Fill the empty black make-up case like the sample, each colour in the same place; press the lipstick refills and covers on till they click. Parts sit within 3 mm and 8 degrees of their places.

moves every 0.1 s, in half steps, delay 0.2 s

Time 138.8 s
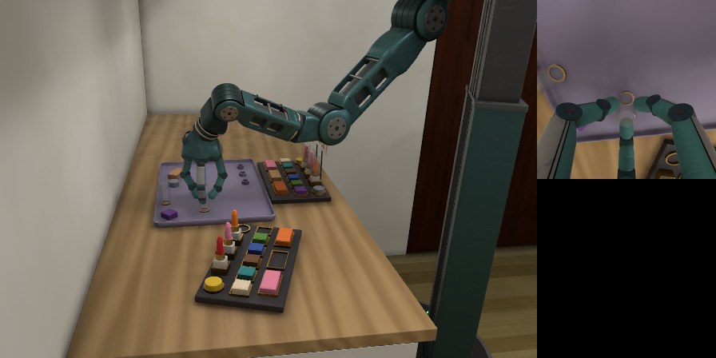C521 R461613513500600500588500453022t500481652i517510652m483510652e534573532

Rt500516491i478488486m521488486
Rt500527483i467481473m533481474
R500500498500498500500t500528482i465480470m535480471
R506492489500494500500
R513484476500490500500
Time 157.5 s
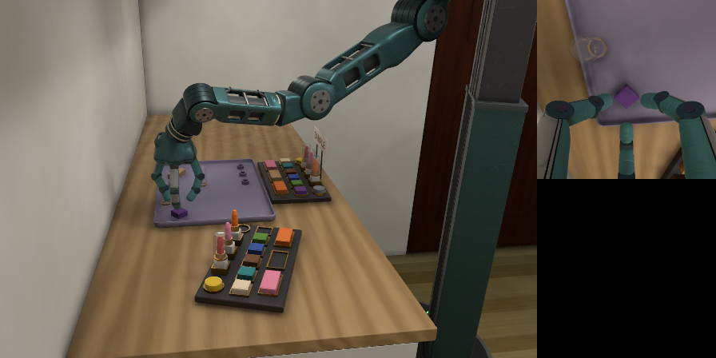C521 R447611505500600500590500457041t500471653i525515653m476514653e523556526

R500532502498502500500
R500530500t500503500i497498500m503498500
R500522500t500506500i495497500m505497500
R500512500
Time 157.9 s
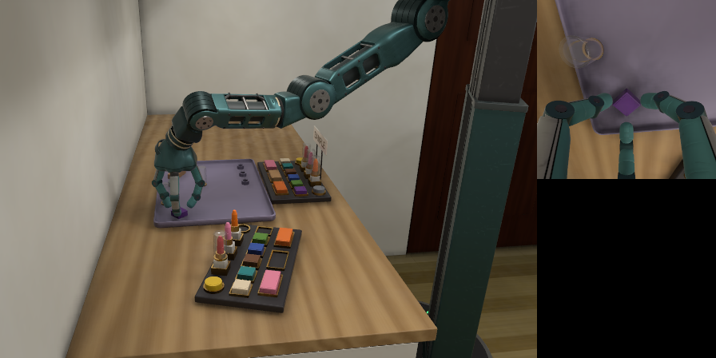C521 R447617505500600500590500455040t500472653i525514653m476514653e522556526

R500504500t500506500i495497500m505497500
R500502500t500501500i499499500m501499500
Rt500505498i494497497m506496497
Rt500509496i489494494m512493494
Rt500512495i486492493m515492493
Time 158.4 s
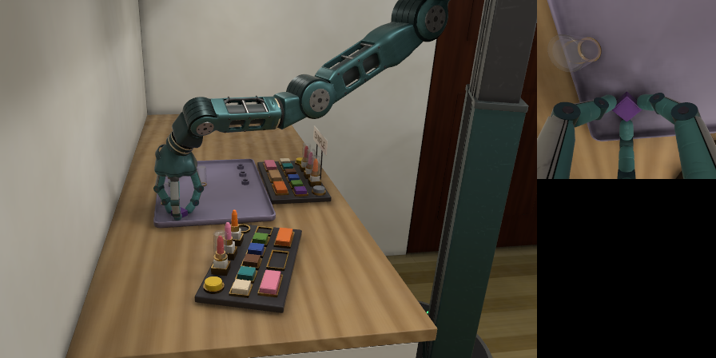C521 R447619505500600500590500456031t500476653i521512653m480512653e522555526

Rt500511495m514492493
R500498500
R507488497500498500500
R516476491500496500500t500510496
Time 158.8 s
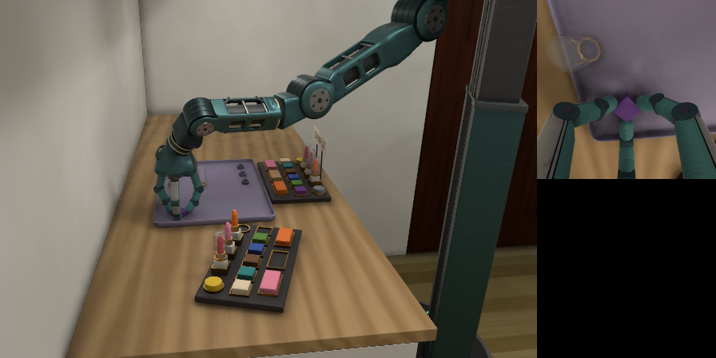C521 R447619505500600500590500456029t500478652i520511652m480511652e522555526

R541474479500488500500
R567478468502482500500
R591482458502474498500
R603482450500470498500
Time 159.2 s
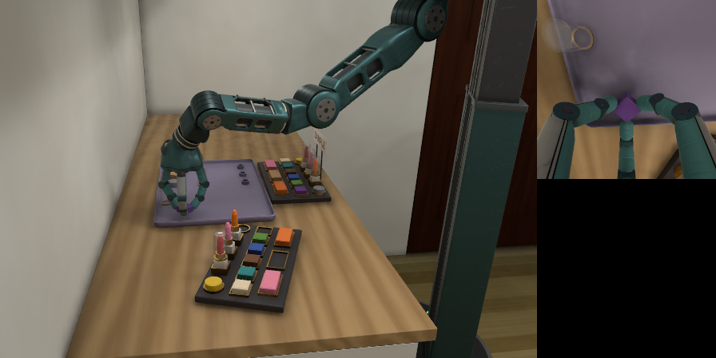C521 R453615502500600500592500461029t500478652i520512652m480511652e526561526

R610482448500466498500
R610484448500466498500
R605484449500466498500
R601488452500466498500
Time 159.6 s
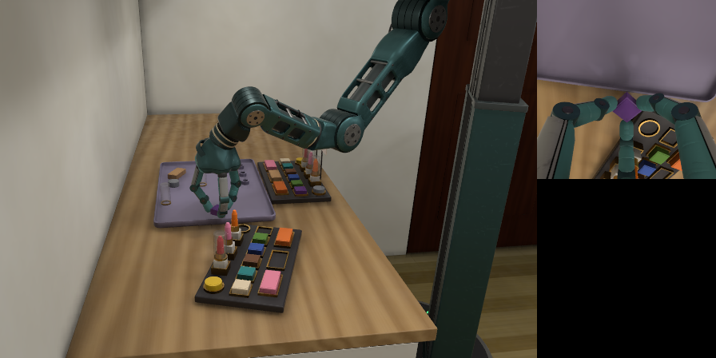C521 R478610490500600500599500485029t500478652i520512652m480511652e544577524

R583496459500470498500
R563504469500478500500
R536510482498488498500
R516514493498494498500
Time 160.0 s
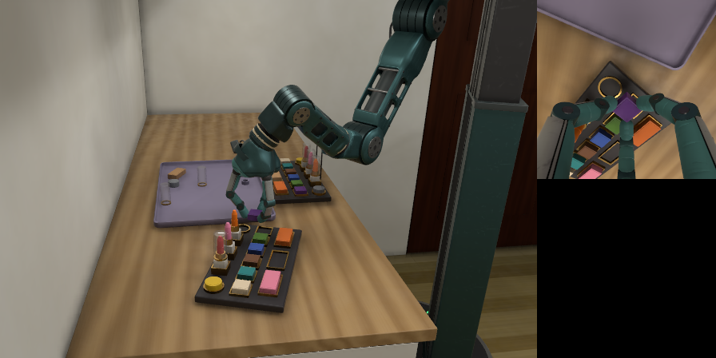C521 R494609482500600501600500505029t500478652i520511652m480511652e553582523

R502510498
hold
hold
hold
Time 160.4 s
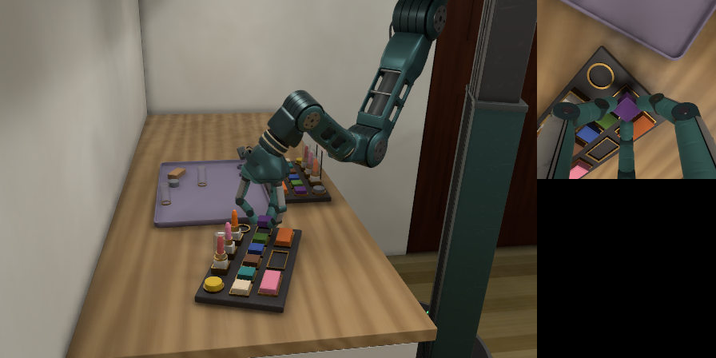C521 R498611481500600500600500510029t500478652i520511652m480511652e556584524

R500510500500502500500
R500520500
R500520500
R500516500t500507497i490495496m511494495
R500510500t500502499i496498499m504498499
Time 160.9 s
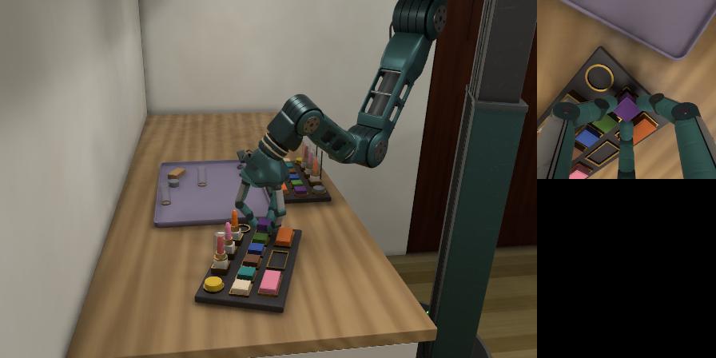C521 R498614480500600500600500509029t500478652i520511652m480511652e556585524

R500506500t500499500i501500500m499500500
Rt500499500i501501500m499501500
Rt500499500i502501500m499501500
Rt500498500m498501500
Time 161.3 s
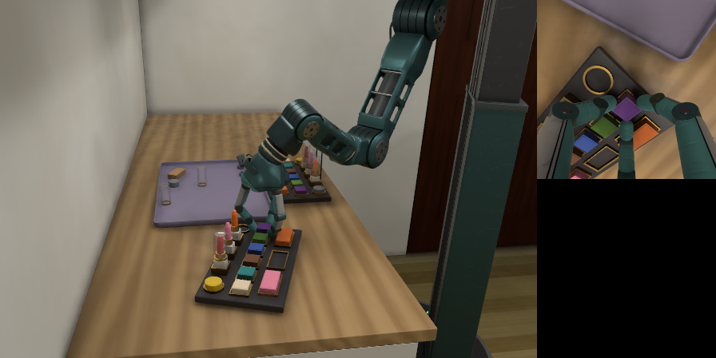C521 R498616480500600500600500509032t500476652i521512652m479512653e557585525

Rt500498500i502501500
Ri501500500m498501500
R500496500t500499500
R500482500t500499500
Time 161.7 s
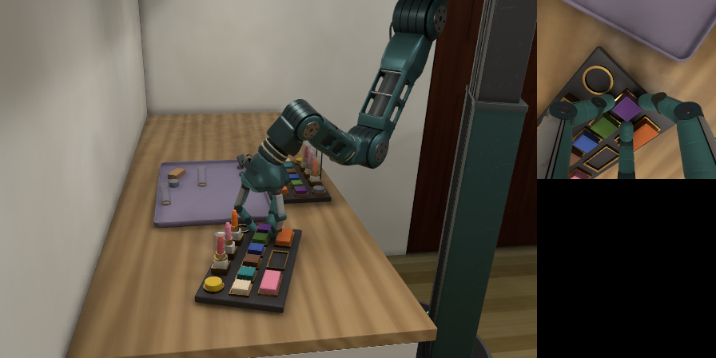C521 R498616480500600500600500509036t500474652i523513652m477513653e557585525

R500464500t500499500i501500500
R498440502
R492424509500502500500
R469424535500510500500
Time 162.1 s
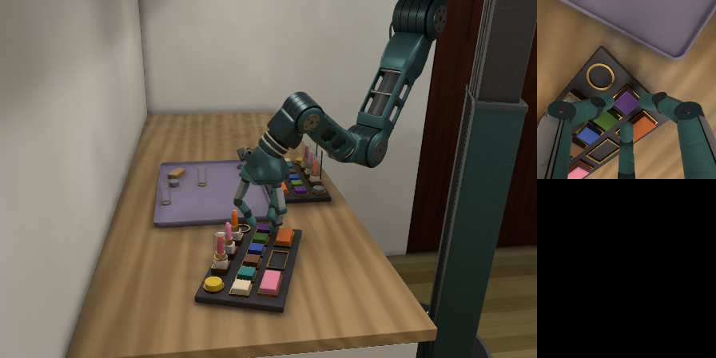C521 R497608481500600500600500509038t500473652i524514653m476514653e555583523

R443436563500516500500
R427454582500520500500
R420472591500522500500
R419484595502522498500
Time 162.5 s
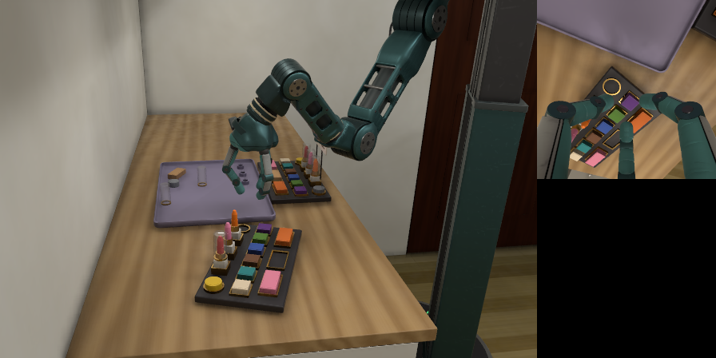C521 R489596489500600500600500500038t500473652i524514653m476514653e548579522

R419486593502520500500
R420486591500520500500
R417488592500520502500
R417488594500520502500
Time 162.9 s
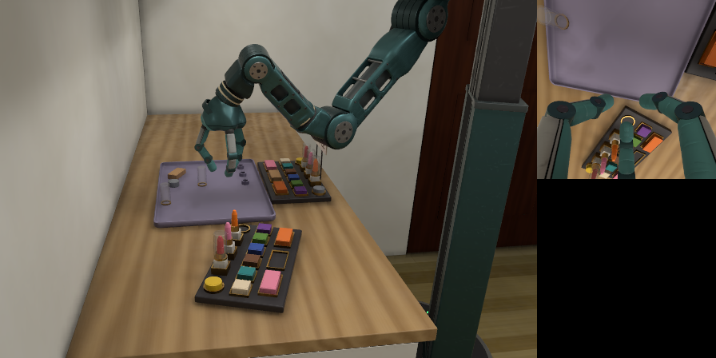C521 R470591512501600500599499483038t500473652i524514653m476514653e534573532

R419488593502518500500
R419488593502516500500
R420492591500516502500
R420504591500514502500
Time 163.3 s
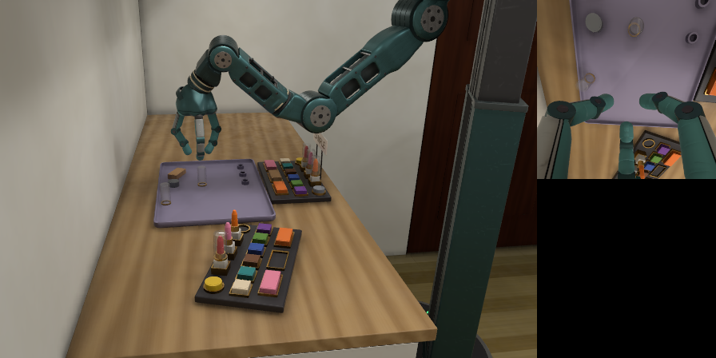C521 R455589529501600500596499471038t500473652i524514653m476514653e526567538

R425524585500512502500
R445558563502508502500
R469586535502506502500
R488588512
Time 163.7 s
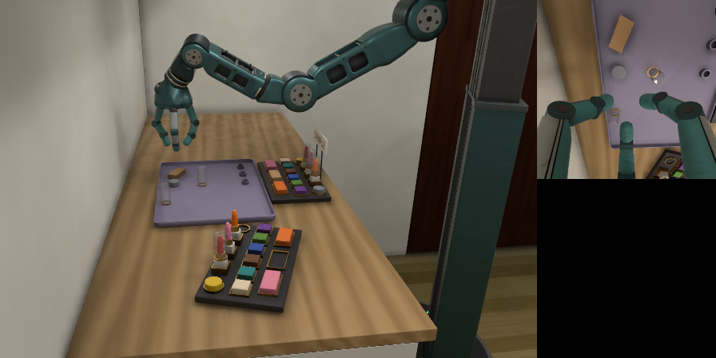C521 R438592548501600500592499462038t500473652i524514653m476514653e517557548

R498572502
R500548498
R500528498
R500514498
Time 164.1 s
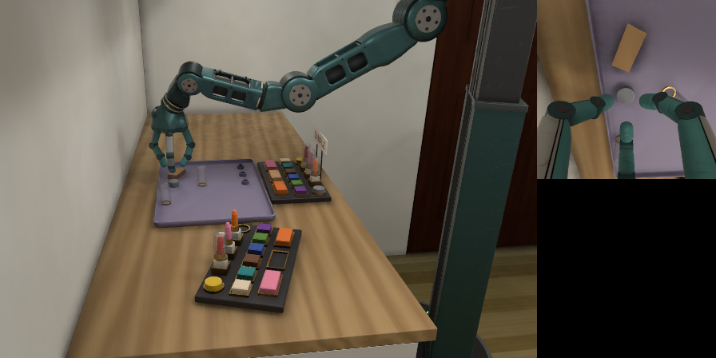C521 R436609551501600500592499460038t500473652i524514653m476514653e517558551

hold
hold
hold
R498512500
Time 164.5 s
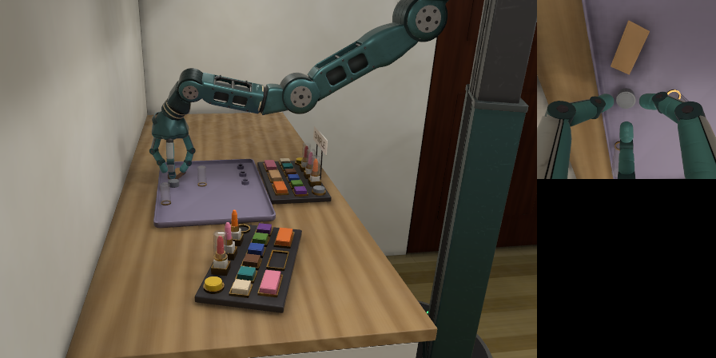C521 R436611551500600500592500460038t500473652i524514653m476514653e517559551

R498526500
R498532500
R500530500t500503500i497498500m504498500
R500522500t500505500i495497500m505497500
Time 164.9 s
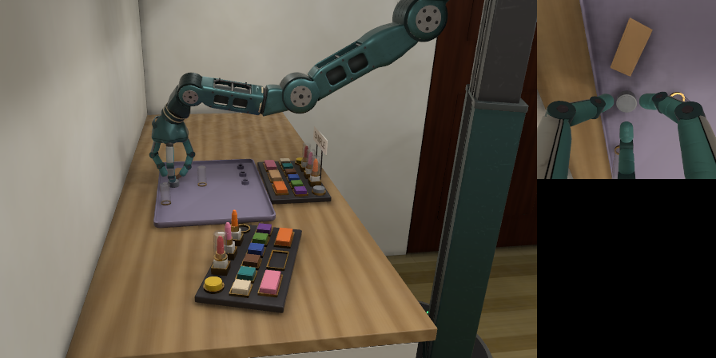C521 R435616551500600500592500460038t500473652i524514653m476514653e517558550

R500512500t500505500m505497499
R500504500t500505500i495497500m506497499
Rt500505500i495497500m505497500
Rt500502499i497498499m503498499
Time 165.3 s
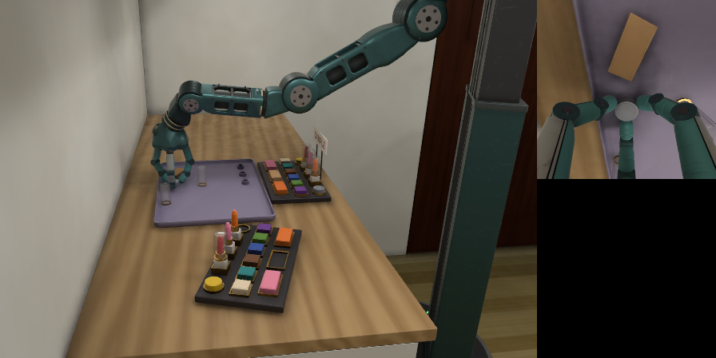C521 R435619551500600500592500460028t500478652i520511653m481511653e517558550

Rt500506497i492495496m508496496
R500502500t500510495i487493493m513493493
Rt500511495i486492492m514492492
R500498500
R500484500
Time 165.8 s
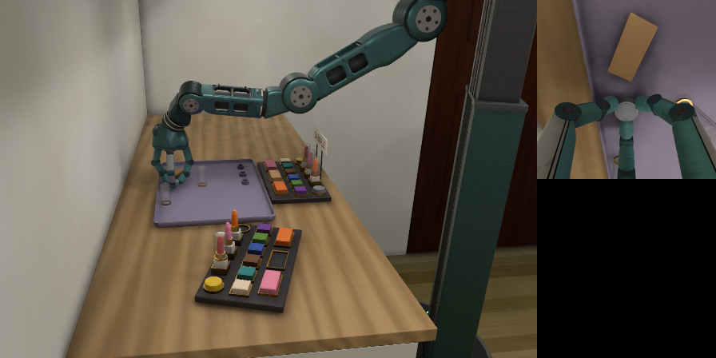C521 R435619551500600500592500460024t500479652i518510652m483510652e517558550

R500466500
R500442500
R502424498
R514414480500496500500
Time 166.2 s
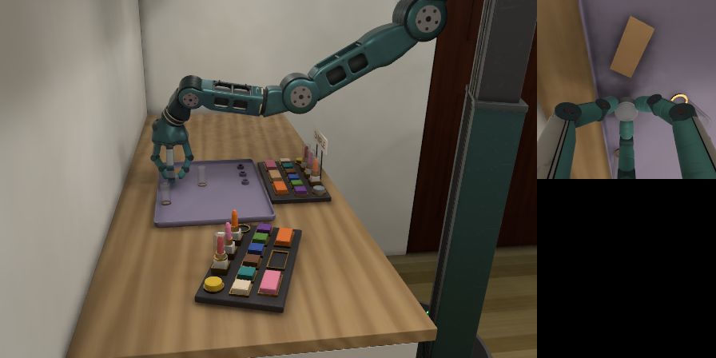C521 R435612551500600500592500460024t500479652i518510652m483510652e517559550

R531418457500492500500
R551446432500490498500
R565476413500486498500
R571498404500484498500
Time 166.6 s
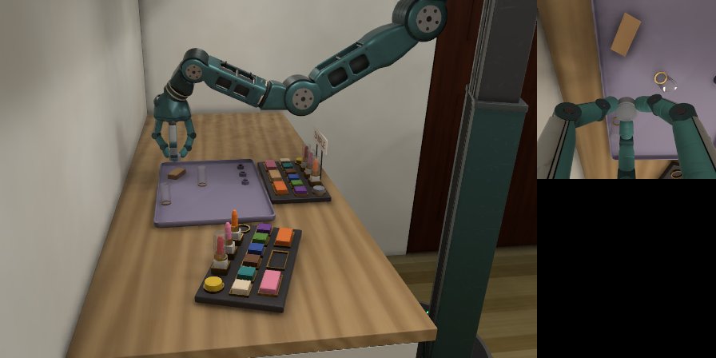C521 R440597545499600500593501463024t500479652i518510652m483510652e518559548

R571504404500484498500
R571508406498484498500
R571510404498482500500
R569510405500480500500
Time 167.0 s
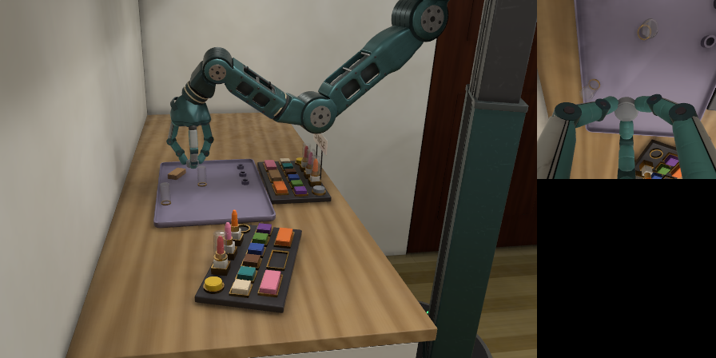C521 R455596525500600501597500474024t500479652i518510652m483510652e526568539

R569508403500480498500
R571510404500480498500
R571514406500480498500
R565522413498480500500
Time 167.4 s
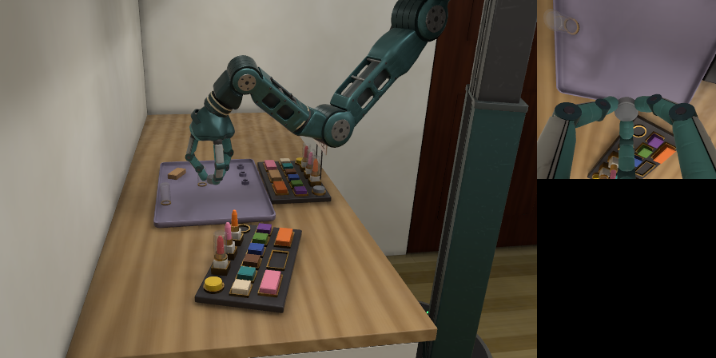C521 R470598504500600500599500488024t500479652i518510652m483510652e536574530

R560534420498482500500
R544544441498486500500
R525548466
R509538485
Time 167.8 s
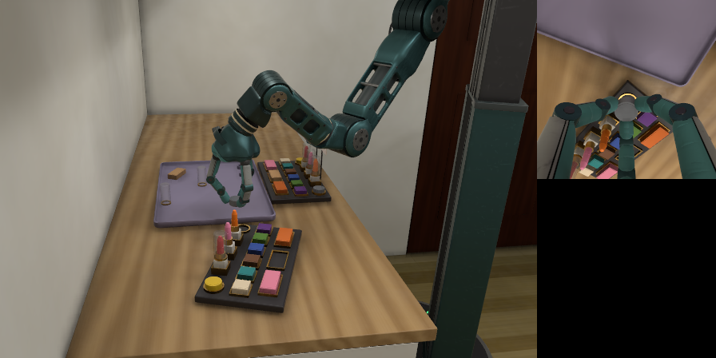C521 R483604486500600500600500502024t500479652i518510652m483510652e545577523

R503524496500498500500i488492494m512492494
R500512500
hold
hold
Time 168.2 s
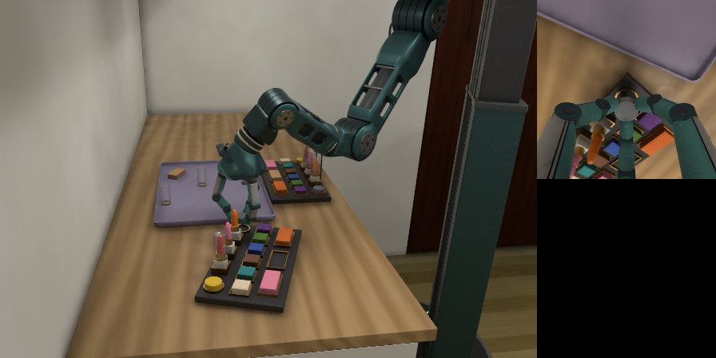C521 R485611483500600500600500505024t500479652i518510652m483510652e549580523

hold
R500508502
R500518502
R500520502
R500516502t500508496i491494495m509494495
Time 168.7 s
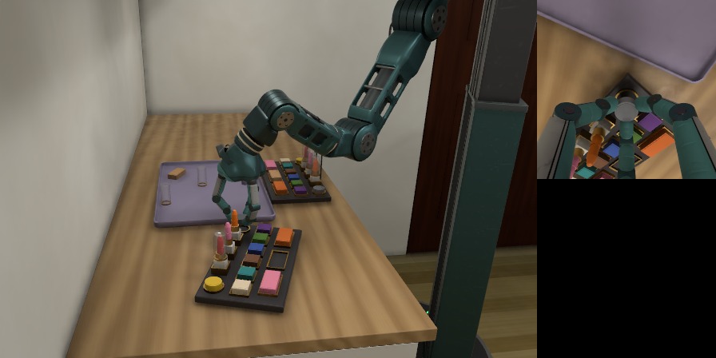C521 R485612483500600500600500505024t500479652i518510652m483510652e549580524

R500510502t500503499i497498499m503498499
R500504500t500499500i501500500m499500500
Rt500499500
Rt500498500i501501500m499501500
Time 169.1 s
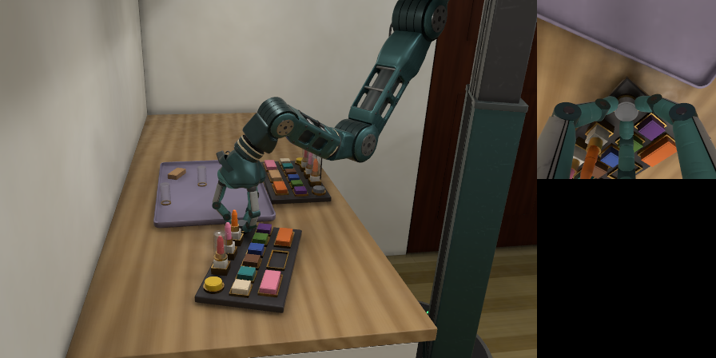C521 R485615483500600500600500505025t500479652i518510652m482510652e550581524

Rt500498500i502501500m498501500
R500500500t500498500
Ri502501500m498501500
R500498500
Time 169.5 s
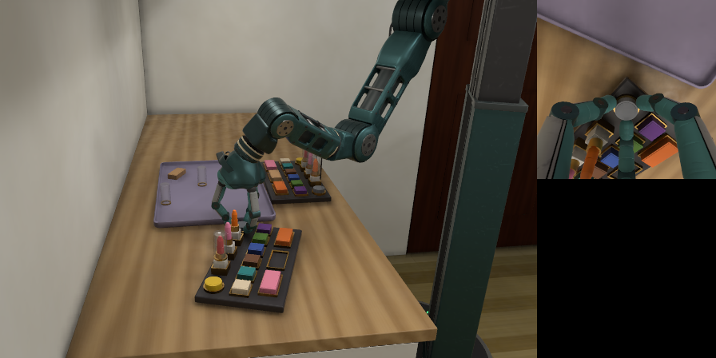C521 R485615483500600500600500505030t500476652i520512653m480512653e550581524

R500482500
R500462500t500498500i502501500m498501500
R500438500t500492500i507504500m493504500
R500418502t500492500m493504500
R493400513500504500500
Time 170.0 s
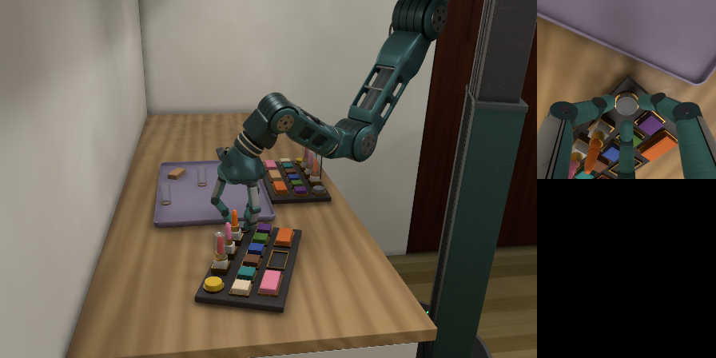C521 R485611483500600500600500505034t500475652i522513653m478513653e549580523

R482398529500508498500
R462430562500514498500
R444466591500518498500
R435494608500522500500
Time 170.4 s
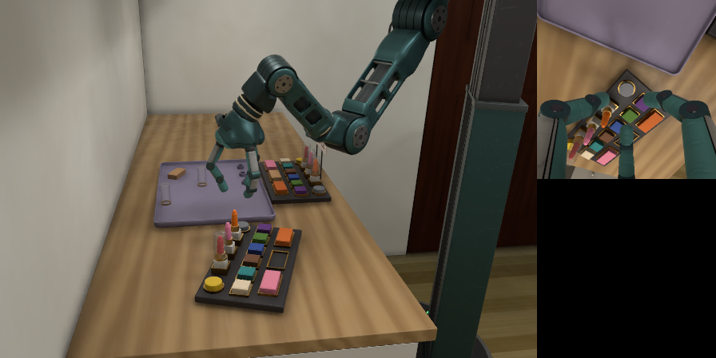C521 R483592486500600500600500502049t500467652i528516653m472516653e542574520

R432506609500522500500
R434514610502522500500
R433514607502522500500
R433514607500522500500
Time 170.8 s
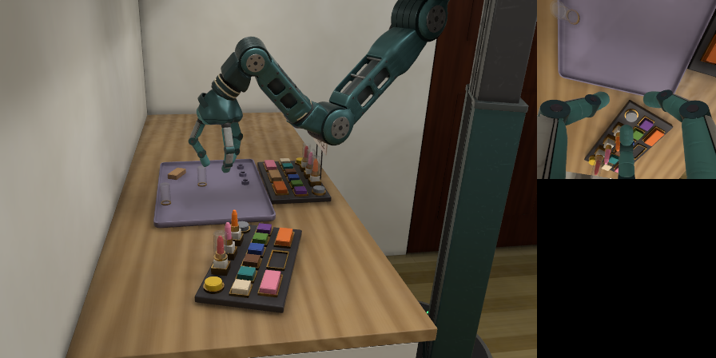C521 R471588507500600499599500487050t500467652i529516653m471517653e534572529

R435514608500520502500
R434514610502520502500
R435514608502520500500
R433516605500518500500
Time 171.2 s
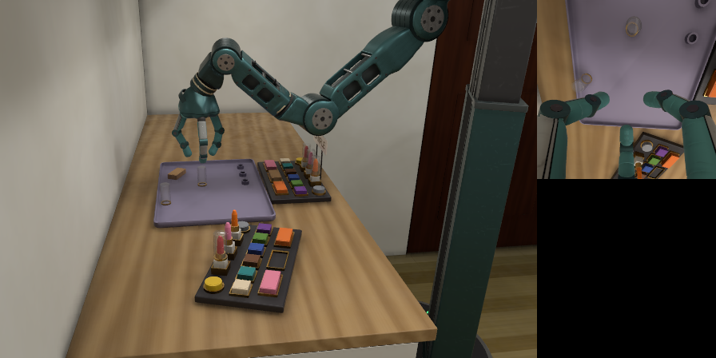C521 R456591530501600500596499472050t500467652i529517653m471517653e527569541

R435524606500516502500
R441538599502514502500
R449552584502512502500
R465560554500508502500
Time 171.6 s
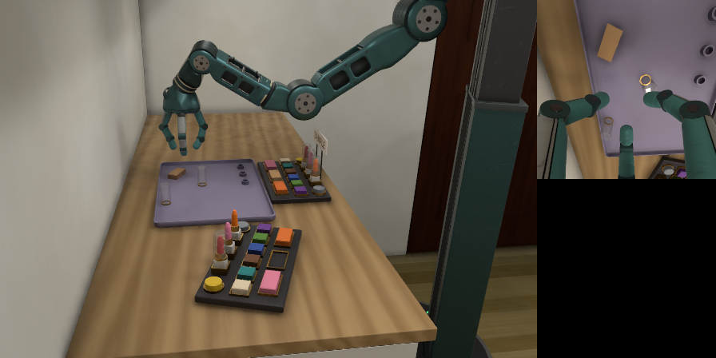C521 R442595553501600500591499459050t500467652i529517653m471517653e519562552

R483560525
R493546507
R498528500502500502500
R500512498
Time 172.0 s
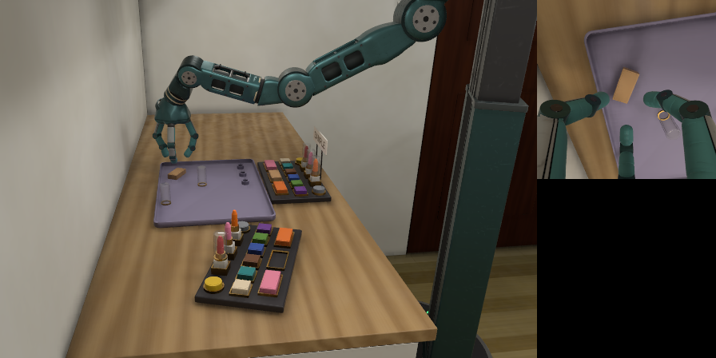C521 R435609566501600499588499453050t500467652i529517653m471517653e516557558

hold
hold
hold
R500514500
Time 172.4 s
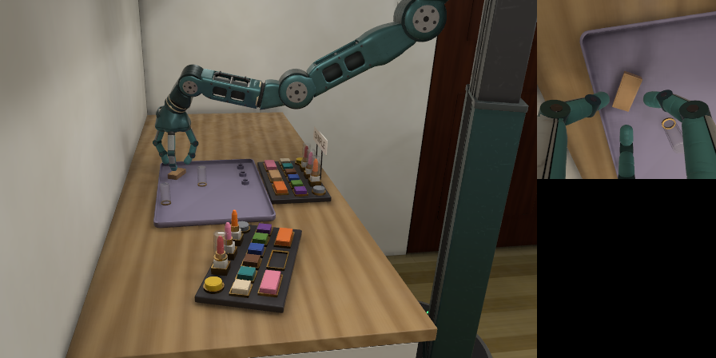C521 R435611566500600500588500453050t500467652i529517653m471517653e516557558

R500526500
R500532500500498500500
R500530500t500503500i497498500m503498500
R500522500500500500500t500505500i495497500m505497500
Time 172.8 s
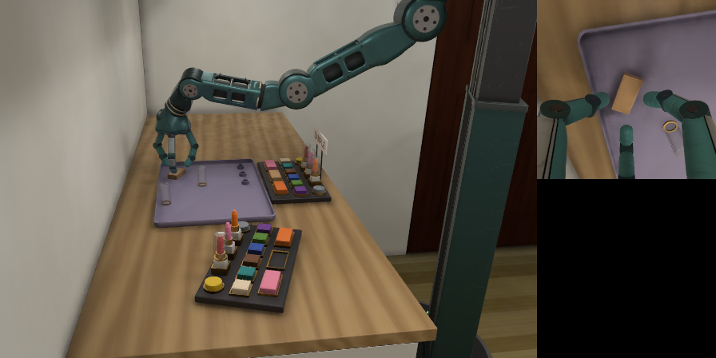C521 R435615566500600500588500453050t500467652i529517653m471517653e516558558

R500512500t500505500
R500504500t500505500i495497500m505497500
Rt500505500i495497500m505497500
Rt500505500i495497500m505497500
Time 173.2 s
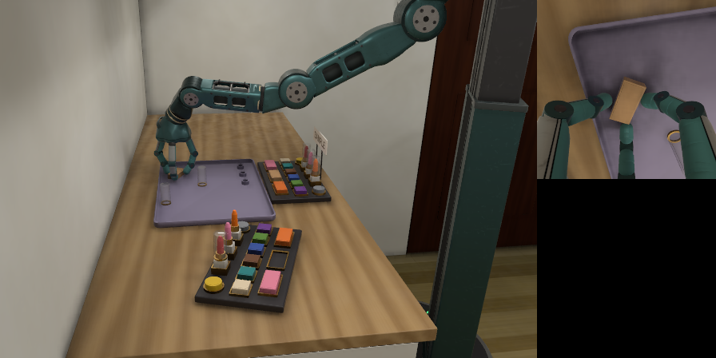C521 R435619566500600500589500454041t500471652i525514653m475514653e516557558

Rt500499500i499499500m505497500
Rt500503499i495497498m504497498
Rt500508497i490494495m509495495
R500498500t500510496
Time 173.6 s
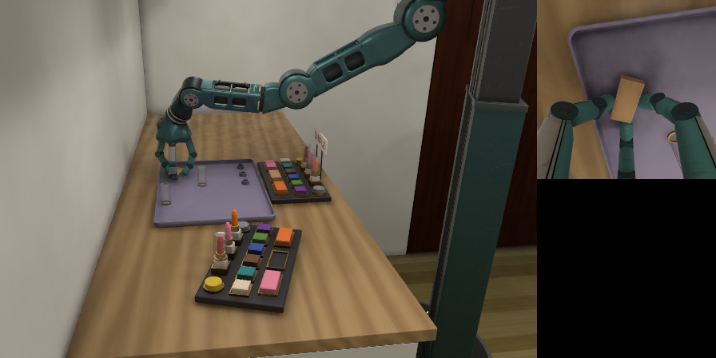C521 R435619566500600500589500454033t500474653i522512653m479512653e516558558

R500482500
R500462500i492495496
R500436500i492494496m506496497
R503416494i491494496m507496497
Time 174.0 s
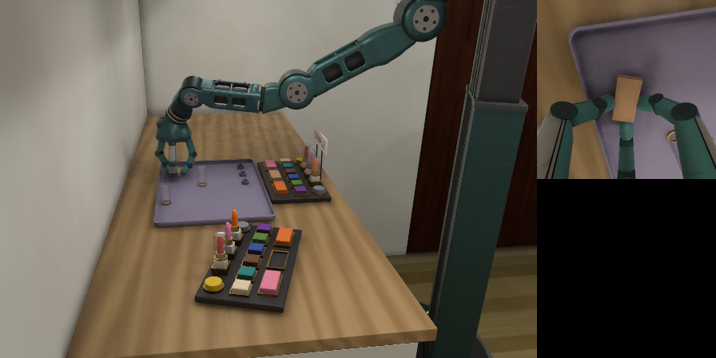C521 R434616566500600500589500454028t500476652i519511652m482510651e516558558

R518410469500502500500t500509497i491494496m507495497
R536418438i491493495m507495496
R554448410500504498500t500511496i489492495m509494496
R565476392t500511495i489492494m509494495
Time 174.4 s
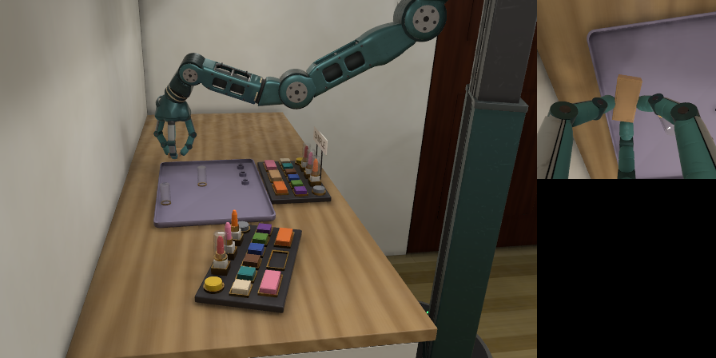C521 R437599562499600500588501453028t500476652i519511652m482510651e517559555

R571496385500502498500i489492495m509494496
R569502383500502498500i489491495m509494496
R569504383i489491495m509494496
R569504385i489491495m509493496
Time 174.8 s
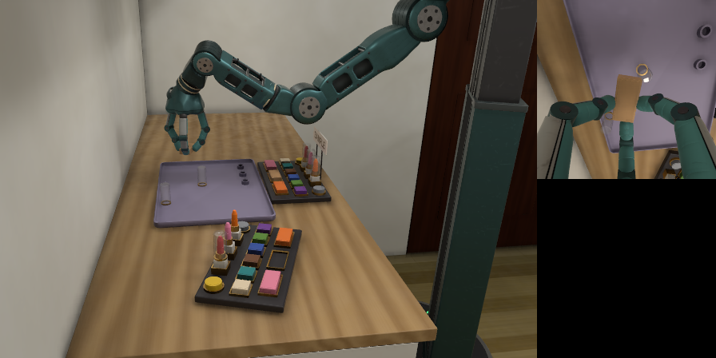C521 R448594543499600500588501452028t500476652i519511652m482510651e523565545

R569504385i490491494m508493496
R569502385i490491494m508493496
R569502385500498500500i490491494m508493496
R568502387i490491495m508493496
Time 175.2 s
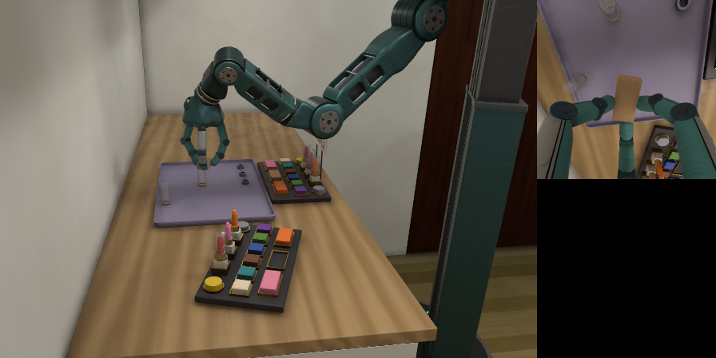C521 R463595518500600500587500451028t500476652i519511652m482510651e531570532

R568502387498496498500i490490495m508493496
R568502387i490490495m508493496
R566502386i490490495m508493496
R566500386500498500500i490490494m508493496
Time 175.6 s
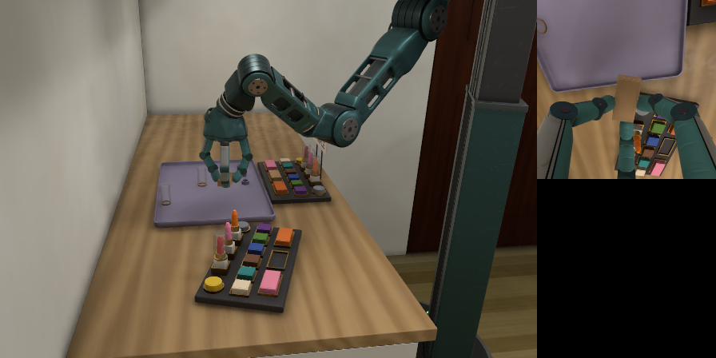C521 R478595493500600500588500453028t500476652i519511652m482510651e539570519

R568504387500496500500t500511495i490490494m508493496
R568510387i490490494m508493496
R565524394i491490494m507493496
R556540407i491490494m507493496
